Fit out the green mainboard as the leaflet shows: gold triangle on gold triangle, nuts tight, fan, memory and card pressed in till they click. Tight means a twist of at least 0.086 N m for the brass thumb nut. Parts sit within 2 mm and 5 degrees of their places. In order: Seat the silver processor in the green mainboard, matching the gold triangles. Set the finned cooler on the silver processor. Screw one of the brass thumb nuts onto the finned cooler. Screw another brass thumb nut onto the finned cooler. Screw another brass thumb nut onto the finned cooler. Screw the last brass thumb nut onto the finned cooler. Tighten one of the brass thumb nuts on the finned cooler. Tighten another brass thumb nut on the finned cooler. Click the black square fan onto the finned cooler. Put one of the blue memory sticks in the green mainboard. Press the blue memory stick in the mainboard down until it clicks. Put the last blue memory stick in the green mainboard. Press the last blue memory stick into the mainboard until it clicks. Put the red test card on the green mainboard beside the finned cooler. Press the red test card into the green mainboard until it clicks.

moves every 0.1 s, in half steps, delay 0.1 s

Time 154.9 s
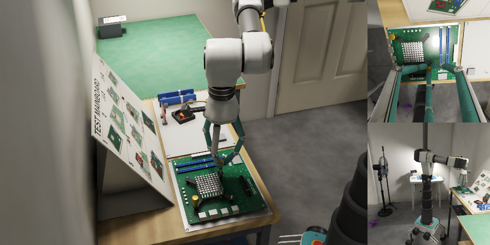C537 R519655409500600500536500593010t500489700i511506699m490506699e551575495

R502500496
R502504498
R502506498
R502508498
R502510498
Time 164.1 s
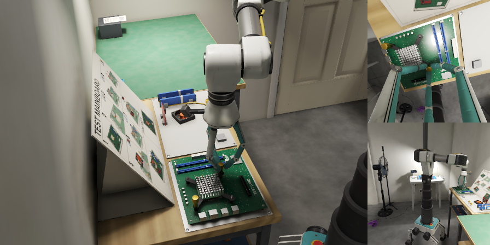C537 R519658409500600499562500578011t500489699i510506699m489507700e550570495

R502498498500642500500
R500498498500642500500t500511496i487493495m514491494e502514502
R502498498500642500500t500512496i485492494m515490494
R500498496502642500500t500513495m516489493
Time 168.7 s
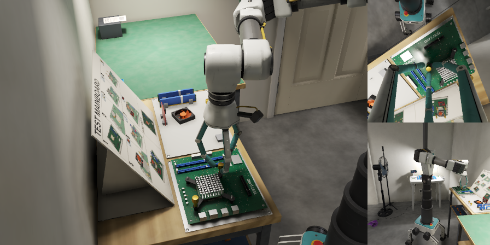C537 R519658409500600500440500420024t500481700i516509699m484509700e552582495

R502498498500358500500e496472502
R500498498500360500500
R500498498502360500500
R500500496500360500500
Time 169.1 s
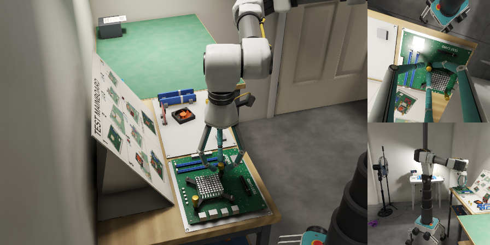C537 R519658409500600500507500400024t500481700i516509699m484509700e551579495

R500498496500360500500
R502498496500360500500e496480498
R506498497500358500500
R509498495500358500500m503507500
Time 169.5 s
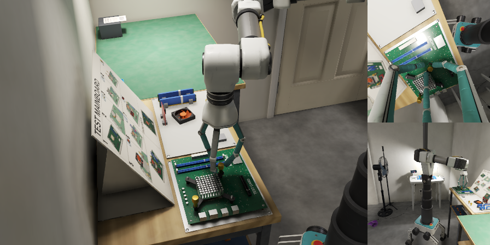C537 R518658410500600500576500436025t500481700i516509699m480500699e551575495

R513498495500358498500m503512500
R502498498500360500500m501504500e498480500
R500500498500358500500m501502500
R500500498500358500500
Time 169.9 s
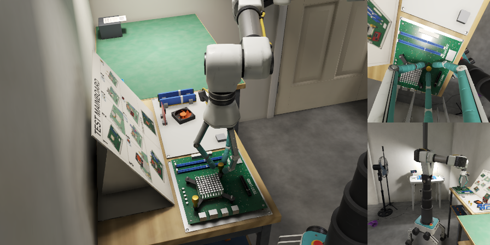C537 R519658409500600500599500512024t500481700i516509699m484509699e550572495

R502498496500358500500
R500498498500366500500t500504500i498499500m502498500
R500498498500400500500t500506500i496498500m504497500
R500500498500438500500t500506500i496498500
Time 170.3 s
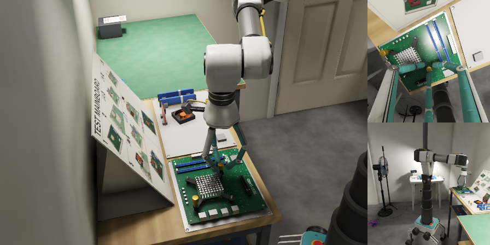C537 R519658409500600500560500580023t500482700i515509699m485509699e550570494

R502498498500472500500t500506500i496498500m504498500
Rt500506499i496498500m504498500
R502498498t500501499i496498500m499500500
Rt500505498i496497498m505497498
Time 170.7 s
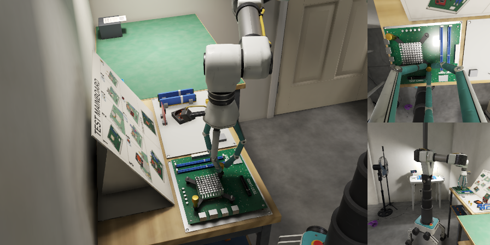C537 R519658409500600500536500593013t500488700i511507700m488507700e550569494

Rt500510497i490494496m511494496
Rt500511496i490494495m512494495
Rm511494496
R500498498500508500500m510494496e498492498
R500498498500546500500t500510497i490494496e500500500
R500498498502590500500
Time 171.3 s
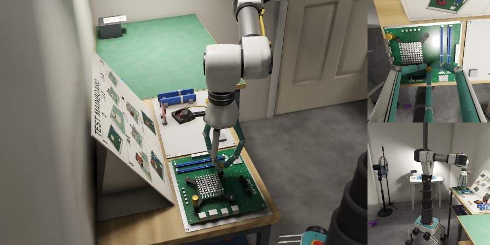C537 R519659409500600499538500592011t500489699i510506699m489507699e550568494

R502498498500624500500
R502498498500638500500
R502498498500640500500i488494496m511492496e502514502
R502498498502642500500t500512496i487493495m512491495
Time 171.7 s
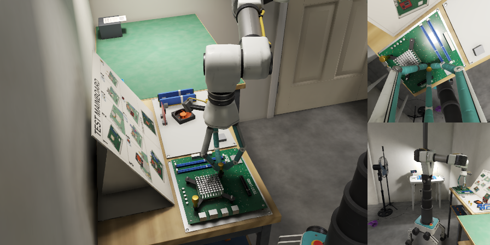C537 R519659409500600499582500557011t500489699i511506699m490507699e550571495

R502498496502642500500t500513495i485492494m514490494
R502498496500642500500
R502498496500642500500
R502498496500642500500e502518500
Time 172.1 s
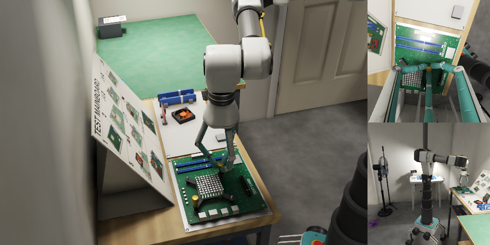C537 R519659409500600500598500479010t500489699i510506699m490506699e550573495

R502498496500644500500
R500498496500644500500
R500498496500644500500
R500498496500642500500
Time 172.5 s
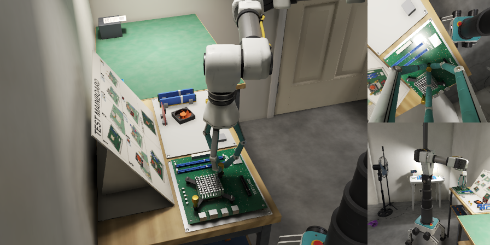C537 R519659409500600500541500409010t500489699i510506699m490506699e551578495

R500498496502642500500e504522500
R500498496500642500500
R500498496500642500500
R500498496500642500500
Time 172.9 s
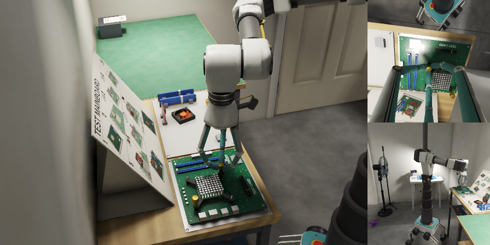C537 R519659409500600500462500408010t500489699i510506699m490506699e552582495

R498498496500642500500e506524501
R498498496502644500500
R498498496502644500500
R500498498500644502500
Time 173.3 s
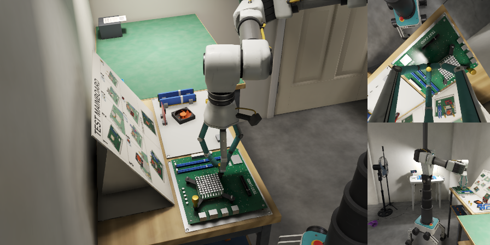C537 R519659409501600500410500456010t500489699i510505699m490506699e552585495

R500498498500642502500
R500498498500642502500e510532501
R500498498500642500500
R500498498500642500500
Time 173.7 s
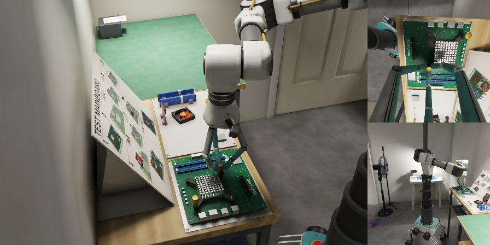C537 R519659409500600500407500536010t500489699i510505699m489506699e554591494

R500498498500642500500
R500498498500636500500
R500498498502598500500e507524495
hold
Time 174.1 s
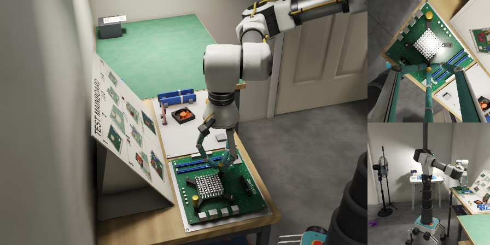C537 R519659409500600499470501595010t500489699i510506699m489506699e556599492

R500498498502518500500
hold
hold
hold
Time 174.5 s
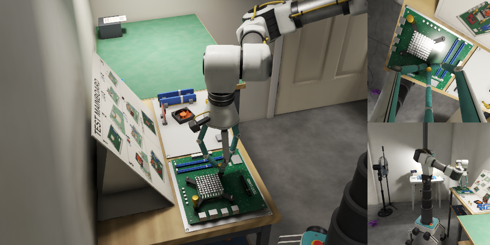C537 R519659409500600500484500599010t500489699i510506699m489506699e556599492

R502498498500498500500t500507498i493496497m507495497
R502498498500488500500t500501500i500500501m500500501
R502498498500450500500t500499500i501500500m499500500
R500498498500408500500t500498500i501501500m499501500
R500498498500376500500t500498499i502501499m499501499
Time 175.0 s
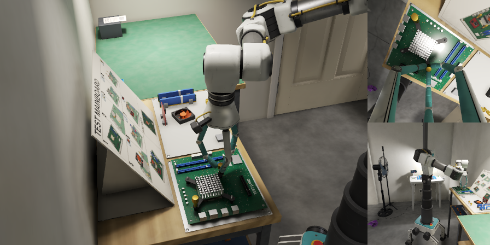C537 R519659409500600500470500595014t500487700i511507700m488506700e556598492

R500498498500364500500t500498500m498502500e491460511
R502500498500360500500t500496500i503502500m497502500
R502498498500360500500i503502500
R502500498500360500500
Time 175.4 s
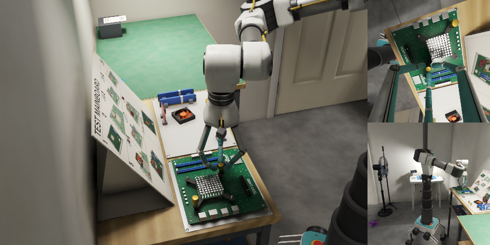C537 R519659409500600500412500547021t500483700i514508699m485509699e554592494

R502498496500360500500
R500498496500358500500e491464505
R503498494500358498500i502497501
R502498496500358498500i504497501
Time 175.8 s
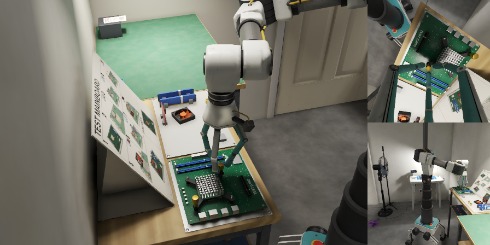C537 R519659409500600500405500469023t500482700i514510699m484509700e553587495

R500498498500360500500i501499501
R500498498500360500500
R502498498500360500500i499501500
R502498496502360500500e494470499
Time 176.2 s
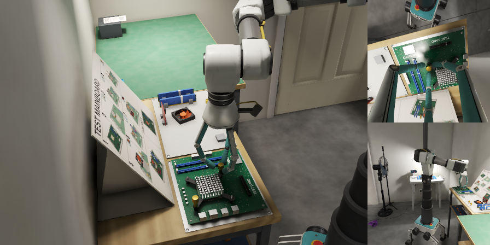C537 R519659409500600500467500406024t500482700i516509700m484509700e552581495

R500498496500360500500
R500500498500358500500
R500498498500358500500
R500498498500358500500
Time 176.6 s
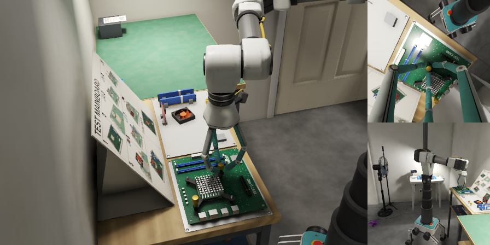C537 R519659409500600500546500411024t500482700i515509700m483507700e551577495

R502498496500360500500e496476498
R507498495500360500500
R509498495500358500500m506510500
R513498495500358500500m507516501
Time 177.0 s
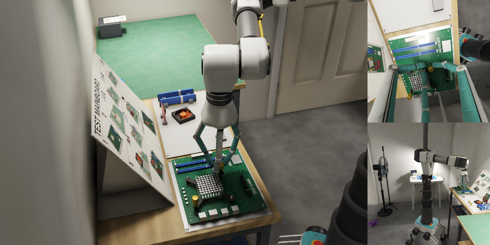C537 R517659409499600500596501471026t500482700i516509700m479493698e550573495

R515500495502356498500m508522502
R516500498502356498500m508527503
R518502502502356498500m507532503e498482498
R506498503500358500500m498506501
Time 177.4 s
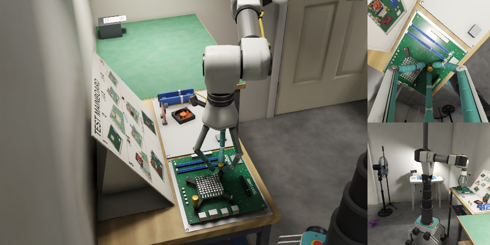C537 R519659409500600500591500541024t500482700i516509700m488514700e550571494

R500498500500364500500t500503500i497498500m500492500
R500500498500398500500t500505500i495497500m501490500
R500498496500436500500t500505500m503493500
Rt500505500i495497500m504496500
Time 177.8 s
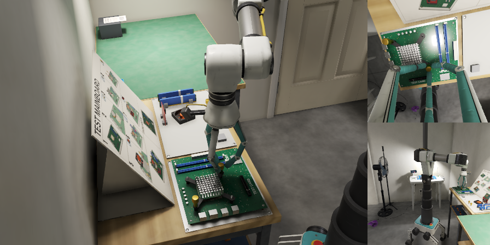C537 R519659409500600500543500590016t500486700i512507700m487508700e550568494

Rt500501500i495497500m504497500
Rt500502499i498498499m502498499
Rt500506497i493495496m508495496
Rt500511496i487492494m514492494
Rt500513496i484491493m517491493
Rt500512496
Rm516490493
R502496496i485490493
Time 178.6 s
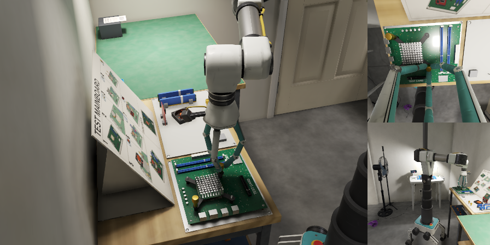C537 R519659409500600500536500593010t500489699i510506699m490507699e550568494

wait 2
R500496496500544500500
R500496496500590500500
R500496496500628500500e502508504
R502496496500640500500
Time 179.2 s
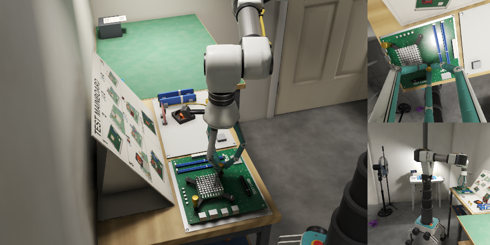C537 R519659409500600500561500579010t500489699i510506699m490507699e550569494

R502496496500642500500
R500496496500642500500
R500496496500642500500i483492493m514489493
R500496496500644500500
